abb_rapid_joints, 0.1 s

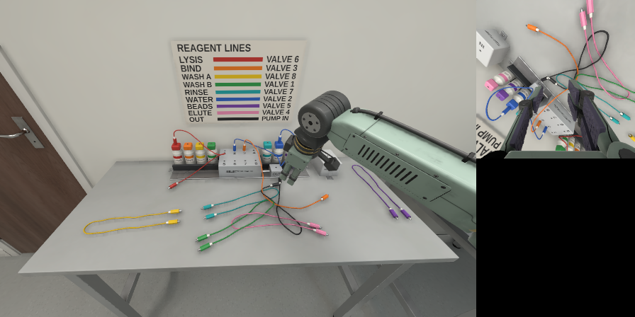R joints 83 107 -67 120 101 -82 -16, 679 -116 1013, 41 2 -91, -77 54 -34, 45. Torso joints 618. Base. Head 6 36. Camera 243 9 1364, 81 8 -58, 10 -100 0
MoveAbsJ [83.2,107.4,-66.9,119.5,101.4,-81.7,-15.6], vmax, fine, tool0;
g_MoveTo 44.8;
Set_torso [617.9];
Set_base [0.0,0.0,0.0];
Set_head [5.7,35.6];

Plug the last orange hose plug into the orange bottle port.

MoveAbsJ [83.0,109.2,-69.4,115.1,104.2,-83.4,0.5], vmax, fine, tool0;
Set_head [5.7,35.7];
